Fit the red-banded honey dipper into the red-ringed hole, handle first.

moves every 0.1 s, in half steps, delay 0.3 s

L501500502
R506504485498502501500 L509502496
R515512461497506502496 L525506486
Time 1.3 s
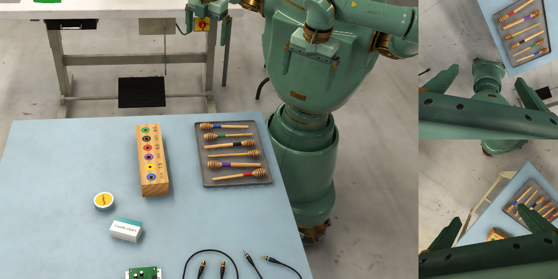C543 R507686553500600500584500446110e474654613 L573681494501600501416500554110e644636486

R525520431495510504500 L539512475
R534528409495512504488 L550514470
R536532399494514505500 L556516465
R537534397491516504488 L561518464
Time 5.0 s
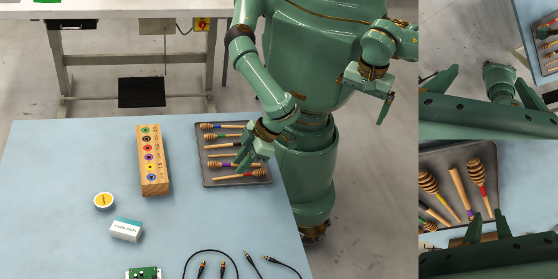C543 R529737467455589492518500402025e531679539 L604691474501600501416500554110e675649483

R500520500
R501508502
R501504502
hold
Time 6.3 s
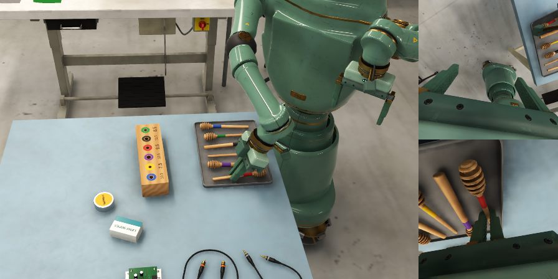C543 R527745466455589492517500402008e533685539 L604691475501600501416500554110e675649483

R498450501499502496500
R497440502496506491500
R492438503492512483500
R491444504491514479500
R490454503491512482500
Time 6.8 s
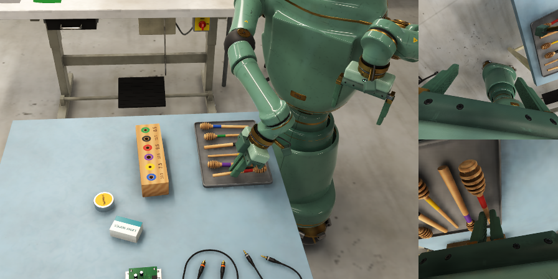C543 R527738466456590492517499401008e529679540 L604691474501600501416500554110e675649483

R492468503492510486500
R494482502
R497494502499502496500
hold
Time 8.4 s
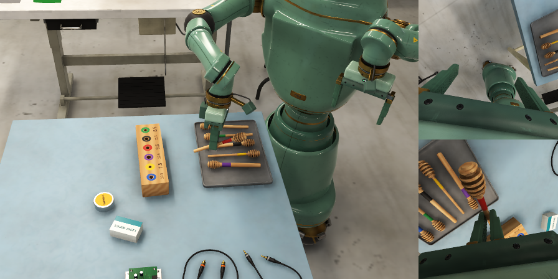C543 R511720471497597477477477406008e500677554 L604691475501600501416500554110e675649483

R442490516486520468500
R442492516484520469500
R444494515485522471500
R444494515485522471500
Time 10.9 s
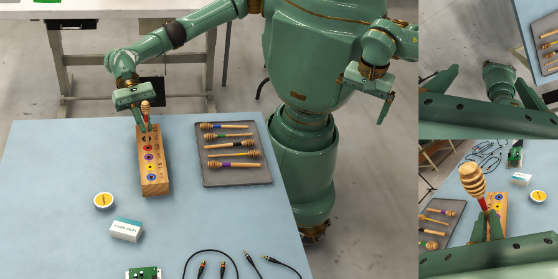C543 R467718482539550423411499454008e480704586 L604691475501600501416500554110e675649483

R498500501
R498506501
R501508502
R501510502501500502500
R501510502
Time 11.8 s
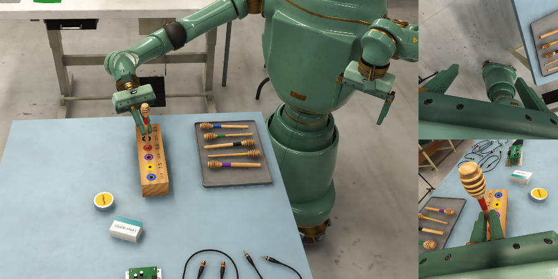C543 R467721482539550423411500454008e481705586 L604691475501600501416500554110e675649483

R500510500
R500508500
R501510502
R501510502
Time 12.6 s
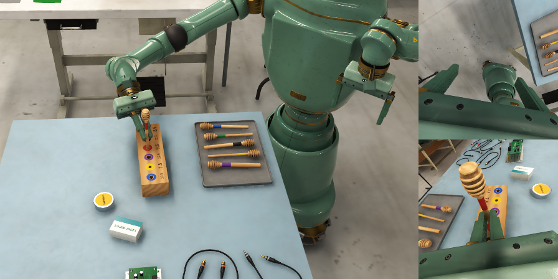C543 R467725482539550423411500454008e481707586 L604691475501600501416500554110e675649483

R498508501
R501510502
R501510502
R501510502
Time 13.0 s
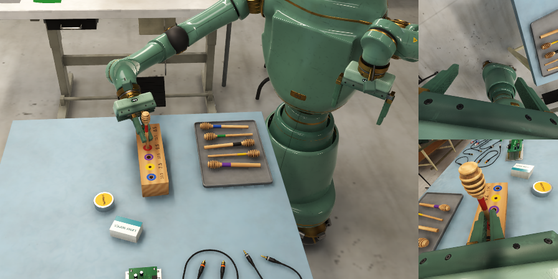C543 R467728482540550423411500454008e482709586 L604691475501600501416500554110e675649483

R500510500
R500510500
R500510503
R500508503
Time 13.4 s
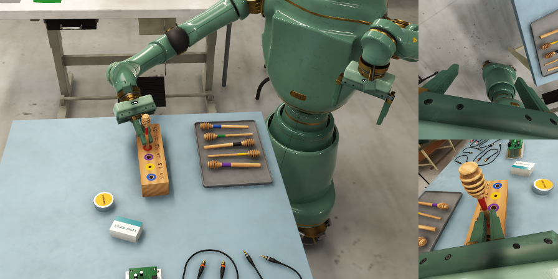C543 R467730482540550423411500454008e483710586 L604691475501600501416500554110e675649483

hold
R500498500
hold
hold
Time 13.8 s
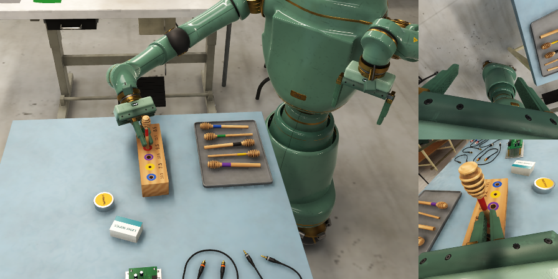C543 R467731482540550423411499454008e483710586 L605690475501600501416500554110e675649483

hold
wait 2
R501500502500500500532
R500498503
hold
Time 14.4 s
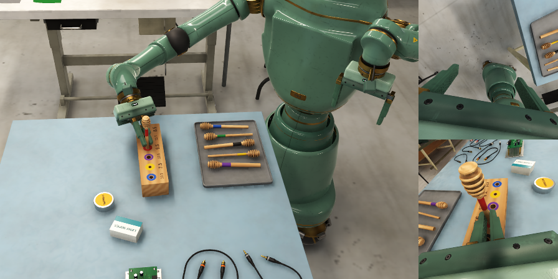C543 R467731482540550423411500454008e483710586 L604691475501600501416500554110e675649483

hold
R498498507
R492494519
R482484536
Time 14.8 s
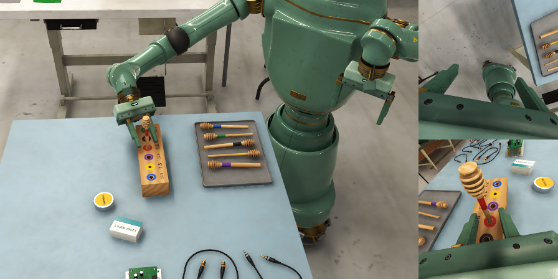C543 R467731482540550423411500454040e483710586 L604691475501600501416500554110e675649483

R473468553
R469454564
R469442561
R474440552
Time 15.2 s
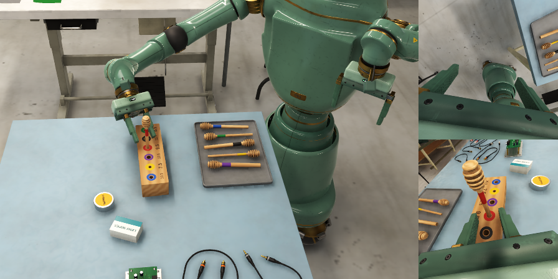C543 R463728489539550423411500454040e480709592 L604691474501600501416500554110e675649483

R481444537
R488458524
R496476511
hold
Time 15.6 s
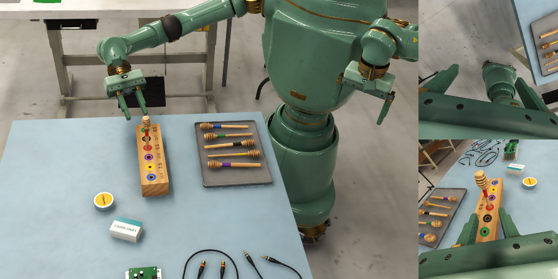C543 R458716500539550423411500454040e476705600 L604691475501600501416500554110e675649483

hold
hold
hold
hold
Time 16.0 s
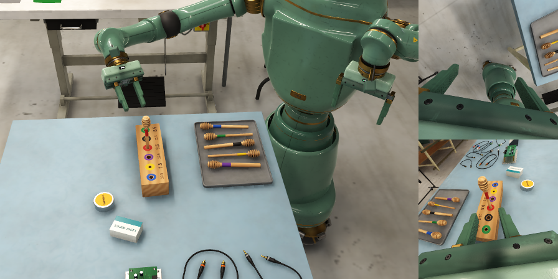C543 R457713501539550423411500454040e475703601 L604691475501600501416500554110e675649483

hold
hold
hold
hold
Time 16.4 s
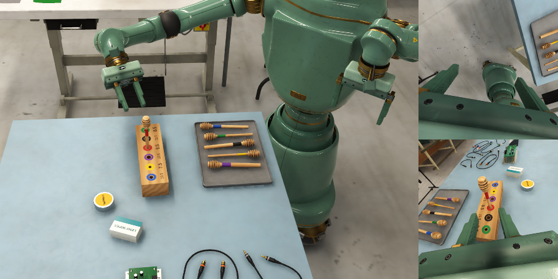C543 R457713501539550423411500454040e475703601 L604691475501600501416500554110e675649483

hold
hold
hold
hold
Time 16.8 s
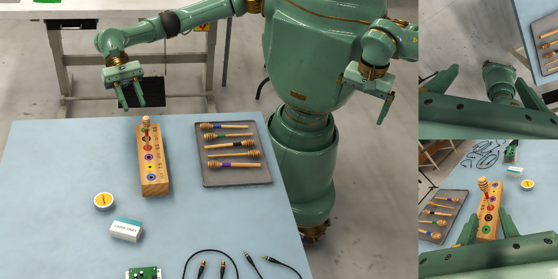C543 R457713501539550423411500454040e475703601 L604691475501600501416500554110e675649483

done
